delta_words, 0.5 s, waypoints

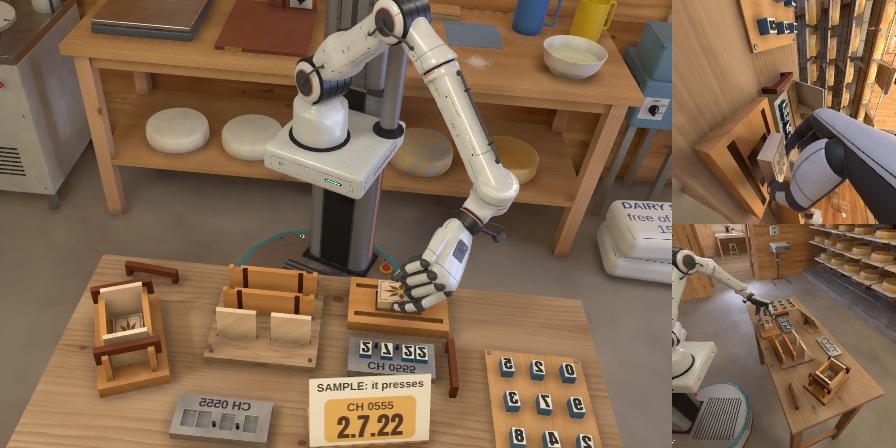R 196 1006 935, -73 68 10, -7 7 -100, 32, tips 21 30 176, 21 104 178, 9 64 89, -14 61 79, -31 59 72. Base. Camera 1074, 4 66 75, 100 -6 0

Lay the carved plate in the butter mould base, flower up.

R left 1 down 10 away 2 tipaway 0 close 15t501519496i502481496m500500500r500500500l501500500 B500500500
